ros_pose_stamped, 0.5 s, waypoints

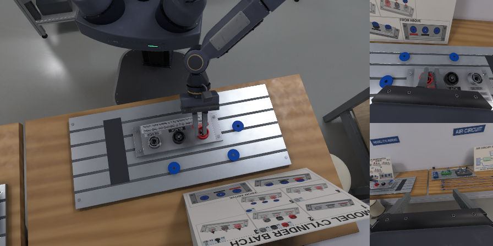R 237 -497 274, 91 30 -30, 31 -95 -2, 110. L 505 257 73, 69 16 -71, 23 -97 0, 15. Base. Camera 759 202 876, -32 1 -95, -10 99 4
right_pose: {position: {x: 0.2369, y: -0.4972, z: 0.2743}, orientation: {x: -0.796, y: -0.122, z: -0.585, w: 0.100}}
right_gripper: {position: 0.1100}
left_pose: {position: {x: 0.5046, y: 0.2573, z: 0.0734}, orientation: {x: -0.918, y: -0.106, z: -0.381, w: 0.041}}
left_gripper: {position: 0.0145}
base: {forward: 0.0000, left: 0.0000, turn_left: 0.000}

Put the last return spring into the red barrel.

right_pose: {position: {x: 0.2367, y: -0.4976, z: 0.2741}, orientation: {x: -0.795, y: -0.123, z: -0.585, w: 0.099}}
left_pose: {position: {x: 0.4954, y: 0.2690, z: 0.0680}, orientation: {x: -0.918, y: -0.107, z: -0.379, w: 0.043}}
left_gripper: {position: 0.0000}
